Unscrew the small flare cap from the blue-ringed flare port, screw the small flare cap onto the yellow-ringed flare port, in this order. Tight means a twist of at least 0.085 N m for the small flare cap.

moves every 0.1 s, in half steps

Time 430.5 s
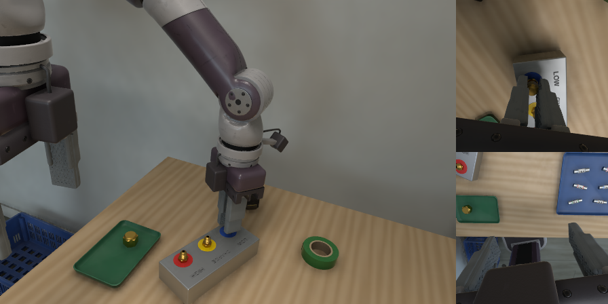C528 R457556310500600500484500401094e417442313 L508597360500600500546500411014e454500381

L498494502500400500500
L498494502500380500500
L498494502500380500500
L498494502502378500500
L498494502502378502500
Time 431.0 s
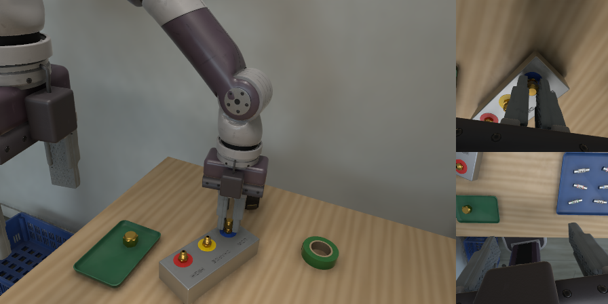C528 R457556310500600500484500401094e417442313 L508597360500600500600500494014e454500381

L498494502500378500500
L498494502500378500500
L498494502500378500500
L498494502500378500500
L498494502500378500500
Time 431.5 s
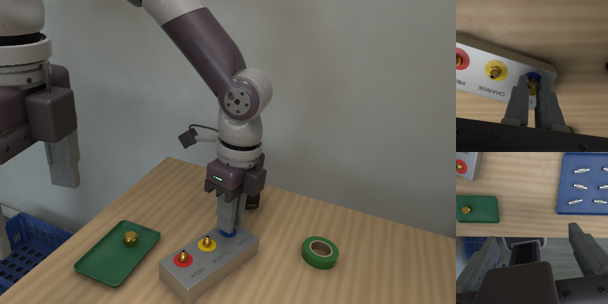C528 R457556310500600500484500401094e417442313 L508597360500600500549500587014e454500381

L498494502500378500500
L498494502500378500500
L498494502500380500500
L498494502500378502500
L498494502500378502500
